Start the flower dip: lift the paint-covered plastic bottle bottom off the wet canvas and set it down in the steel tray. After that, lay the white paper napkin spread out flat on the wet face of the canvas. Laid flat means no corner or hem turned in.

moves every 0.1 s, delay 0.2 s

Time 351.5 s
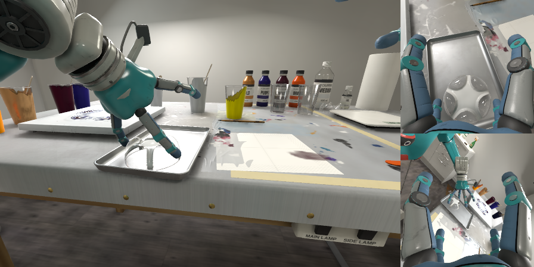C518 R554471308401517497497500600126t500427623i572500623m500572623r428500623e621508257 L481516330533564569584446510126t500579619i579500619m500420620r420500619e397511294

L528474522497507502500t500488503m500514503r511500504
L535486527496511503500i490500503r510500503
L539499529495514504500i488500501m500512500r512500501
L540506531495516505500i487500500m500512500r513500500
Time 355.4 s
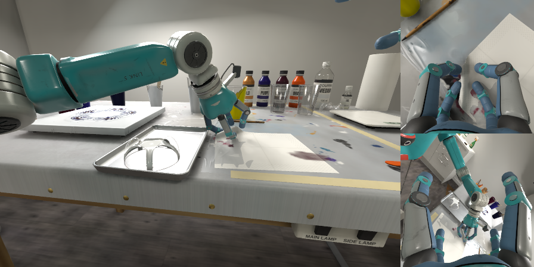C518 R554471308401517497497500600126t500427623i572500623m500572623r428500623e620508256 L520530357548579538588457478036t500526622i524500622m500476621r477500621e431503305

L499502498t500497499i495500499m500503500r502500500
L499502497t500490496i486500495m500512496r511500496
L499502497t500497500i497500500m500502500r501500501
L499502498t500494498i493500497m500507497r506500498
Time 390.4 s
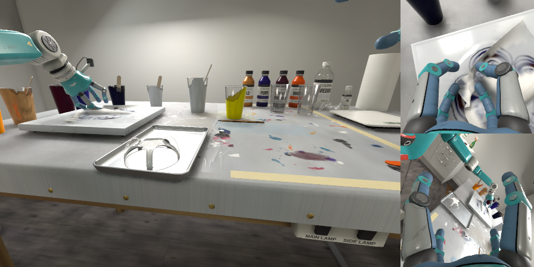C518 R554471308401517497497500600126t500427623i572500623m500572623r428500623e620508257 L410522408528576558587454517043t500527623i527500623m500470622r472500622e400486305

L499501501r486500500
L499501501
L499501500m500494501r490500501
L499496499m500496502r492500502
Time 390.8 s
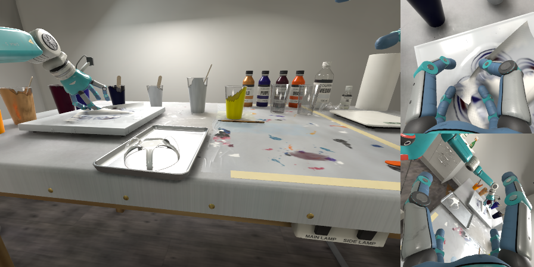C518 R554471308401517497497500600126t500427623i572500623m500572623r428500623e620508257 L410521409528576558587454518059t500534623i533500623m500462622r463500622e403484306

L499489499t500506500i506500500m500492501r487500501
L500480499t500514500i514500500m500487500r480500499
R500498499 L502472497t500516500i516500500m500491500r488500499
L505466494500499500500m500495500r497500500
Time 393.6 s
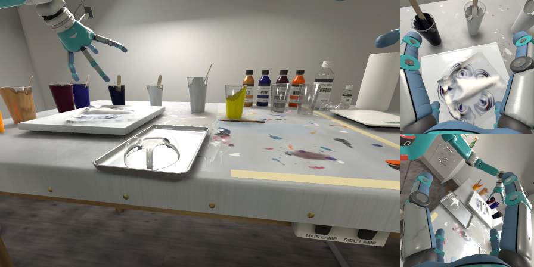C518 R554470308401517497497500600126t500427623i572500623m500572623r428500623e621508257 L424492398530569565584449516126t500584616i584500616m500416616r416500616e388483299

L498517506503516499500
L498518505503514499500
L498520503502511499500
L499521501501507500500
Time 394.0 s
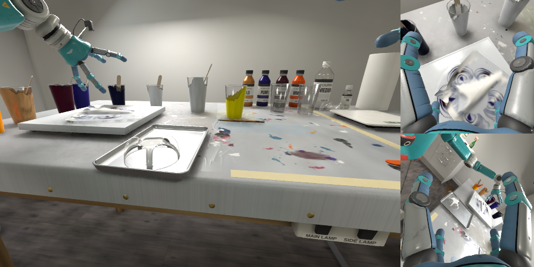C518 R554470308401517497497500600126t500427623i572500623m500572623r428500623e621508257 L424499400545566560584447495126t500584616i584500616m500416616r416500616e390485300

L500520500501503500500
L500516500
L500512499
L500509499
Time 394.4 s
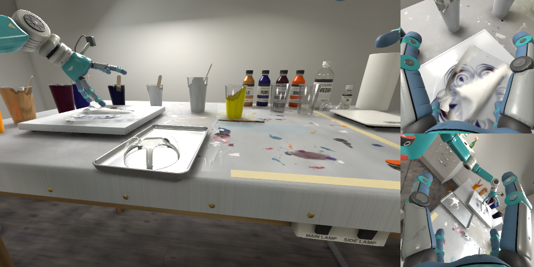C518 R554470308401517497497500600126t500427623i572500623m500572623r428500623e621508257 L424509401553564556583446484126t500584616i584500616m500416616r416500616e393489301

L500508499
L499507499
hold
L500502499
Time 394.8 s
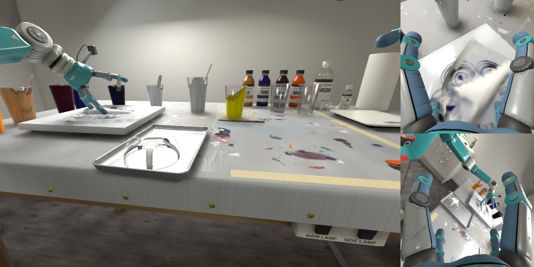C518 R554470308401517497497500600126t500427623i572500623m500572623r428500623e621508257 L423514401553564556583446484126t500584616i584500616m500416616r416500616e393491300

hold
hold
L501501501t500503498i503500498m500497498r495500497
L501501503501501501500t500504497i504500497m500496496r493500496
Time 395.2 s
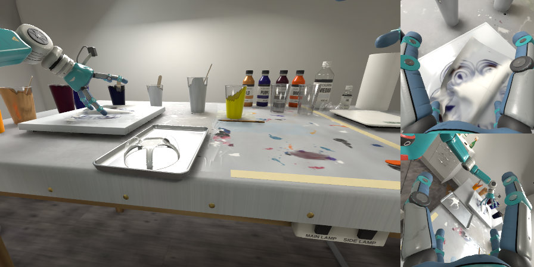C518 R554470308401517497497500600126t500427623i572500623m500572623r428500623e621508257 L423515401553564555582445485126t500584616i584500616m500416616r417500617e393491300

L502500503t500505496i505500496m500494495r491500494
L502500502500501500500t500503498i503500498m500497498
L501500502500501500500t500505496i506500497m500495497r489500492
L501500503i504500497r490500492
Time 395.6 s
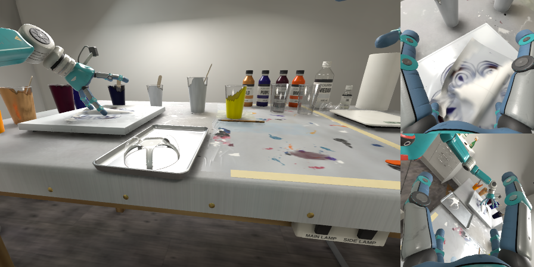C518 R554470308401517497497500600126t500427623i572500623m500572623r428500623e621508257 L424514403553564555582446484126t500588613i588500613m500412613r413500614e396490302

L501500502501501500500t500505495i506500496m500494496r488500490
L502500502t500504497i504500497r490500491
L502500503t500506495i506500495m500494495r488500488
L501499502501501501500t500504497
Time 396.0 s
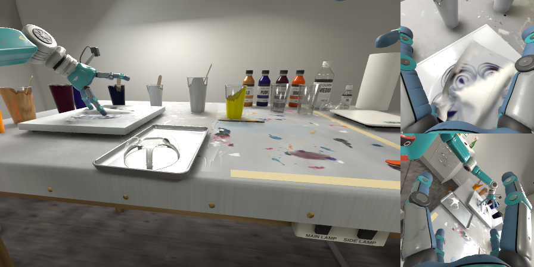C518 R554470308401517497497500600126t500427623i572500623m500572623r428500623e621508257 L424514404554564554582445483126t500592610i592500611m500408611r406500609e397489303

L501499502t500506496i506500495m500494495r490500488
L501498503500501500500m500493494r500500499
Lt500503498r501500501
Lm500499499r502500503
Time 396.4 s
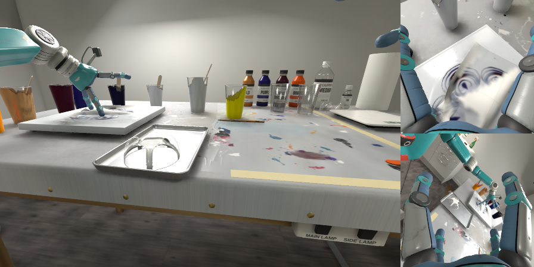C518 R554470308401517497497500600126t500427623i572500623m500572623r428500623e621508257 L425515405554564554582446482126t500600605i599500606m500401606r395500600e401487305

hold
hold
hold
L500493499r501500501
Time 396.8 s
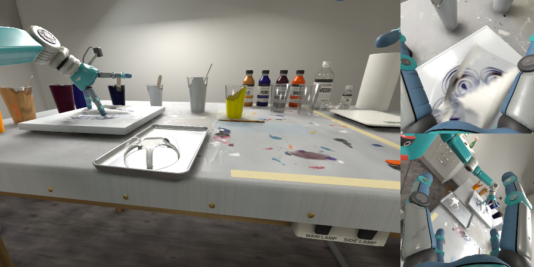C518 R554470308401517497497500600126t500427623i572500623m500572623r428500623e621508257 L425515405555564553582446481126t500601603i601500603m500398603r398500603e401486305

L500487499
L500484499
L500485499t500497502i497500503m500503503r504500504
L498487499500499500500t500495503m500504504r504500504
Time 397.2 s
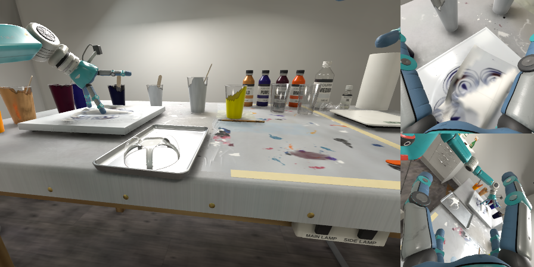C518 R554470308401517497497500600126t500427623i572500623m500572623r428500623e621508257 L425512405555564553582446481126t500601603i601500603m500398603r399500604e401485305

L497489498500498501500i492500506m500508506r505500504
L496493497499498501500t500495503i497500503m500504503r504500503
L496498497499498501500t500492507i493500505m500507505r507500505
L496500498499498501500t500491508m500505504r505500503
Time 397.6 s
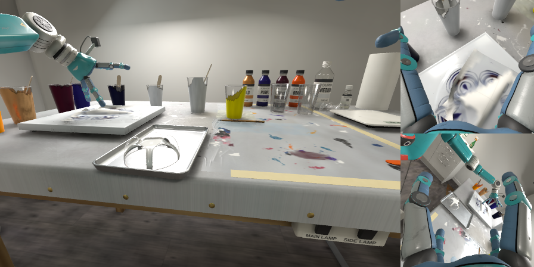C518 R554470308401517497497500600126t500427623i572500623m500572623r428500623e621508257 L425507405554565554583446482126t500597606i598500607m500402607r403500607e400483305

L495500497499498501500t500491507i490500506m500509506r508500505
L495499497499498501500t500493505i490500506m500510507r510500507
L496499497499497501500t500495503i499500501m500502501r503500502
L497499497t500486507i488500506m500513506r514500507
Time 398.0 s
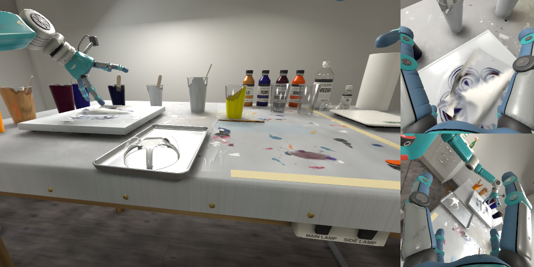C518 R554470308401517497497500600126t500427623i572500623m500572623r428500623e621508257 L422507404551567555584448486126t500587614i589500613m500411613r411500613e397484304

L496499497499498500500t500493504i493500504m500508505r507500504
L496499497499497501500t500495503i491500506m500509505r508500505
L496499497499496501500t500498501i492500504m500508504r507500504
L496500498499496501500t500502500i500500501m500500501r500500501
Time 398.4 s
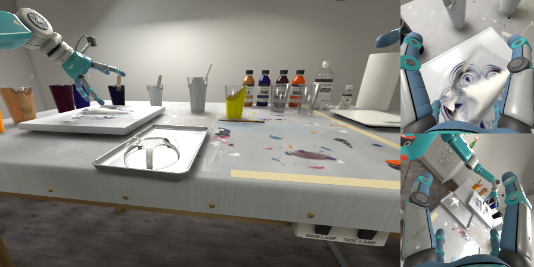C518 R554470308401517497497500600126t500427623i572500623m500572623r428500623e621508257 L421508404548568555585448490126t500577620i581500618m500420618r421500618e396484303

L497501499499497501500t500493503i493500503m500507503r506500503e501504499
L498501499499497501500t500491502i491500502m500509502r509500502
L498501499499496500500t500490502i489500502m500511502r511500502
L497501499499496500500t500493501i489500501m500508501r512500501
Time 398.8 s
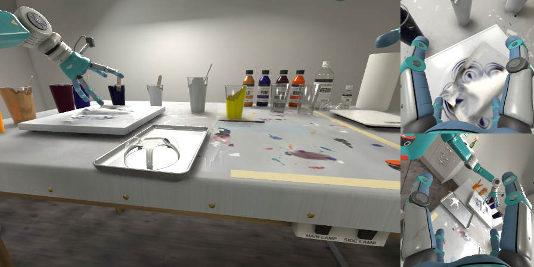C518 R554470308401517497497500600126t500427623i572500623m500572623r428500623e621508257 L419508403544570557586450495126t500576621i577500621m500424621r424500621e394486302

L497501499500496501500t500493500i492500500m500508500r508500500
L498500498500495501500t500492500m500504500
L498500498499495501500t500492500i495500500m500504500r505500500
L499500499i495500500m500504500r505500500
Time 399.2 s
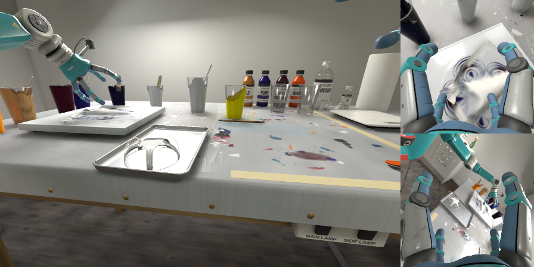C518 R554471308401517497497500600126t500427623i572500623m500572623r428500623e621508257 L418510403540571558587450501115t500565623i563500623m500436623r438500623e393487301

Lt500501500m500504500r504500500
Lt500501500m500504500
Lt500499500i498500500m500501500
L499499500t500493501i488500501m500511501r512500501
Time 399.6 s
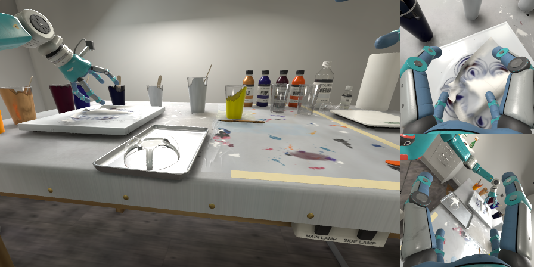C518 R554471308401517497497500600126t500427623i572500623m500572623r428500623e620508257 L417510403537572559587451506103t500559623i557500623m500442623r444500623e392487301

L498502503t500499500i496500500m500503500r504500500
L497505505t500492500i487500500m500514500r513500500
L498507505500499500500t500502499i506500499m500496499r494500499
L498507503i507500500
L498506501500500500500i509500500
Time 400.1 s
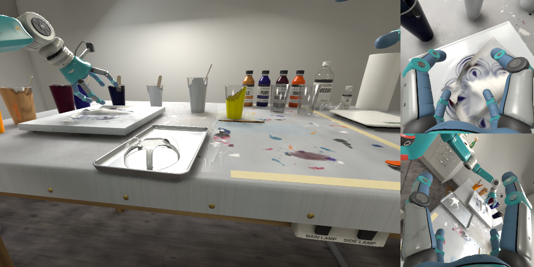C518 R554471308401517497497500600126t500427623i572500623m500572623r428500623e621508257 L417512404537572559587451506092t500554624i550500623m500449624r450500624e394487302

L500506499
L500506499
L500505499
L500505499
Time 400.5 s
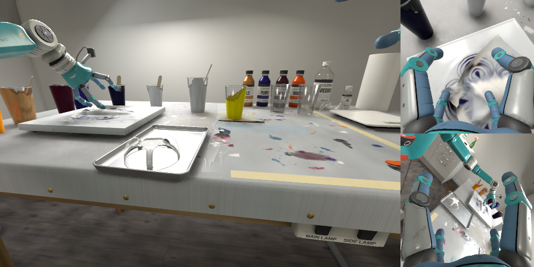C518 R554471308401517497497500600126t500427623i572500623m500572623r428500623e621508257 L416516405536572559587451506098t500556623i556500623m500445623r445500623e395488302

L500505499
hold
hold
Lr499500501
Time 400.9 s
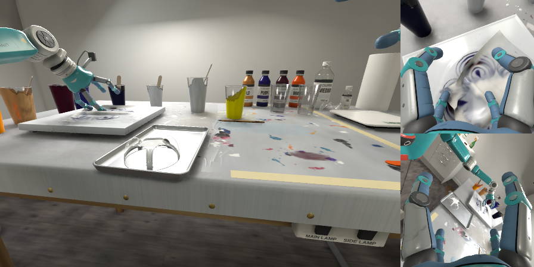C518 R554471308401517497497500600126t500427623i572500623m500572623r428500623e621508257 L416518405537572559587451506098t500556623i556500623m500444623r445500623e395489302

Lr498500501
hold
L499502500499500499500
L499503501499500498500t500502500i503500500m500497500r495500500
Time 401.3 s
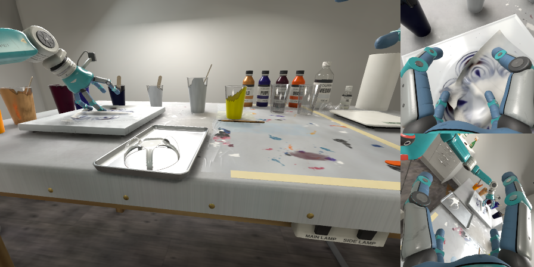C518 R554471308401517497497500600126t500427623i572500623m500572623r428500623e621508257 L416518405537572559587451506098t500556623i556500623m500444623r445500623e395489302

L499502501499500498500r494500500
L499502502t500503500i504500500m500494500r493500500
L499502502500501500500t500503500m500492500r492500499
L499501502t500503500i502500500m500491500r492500499
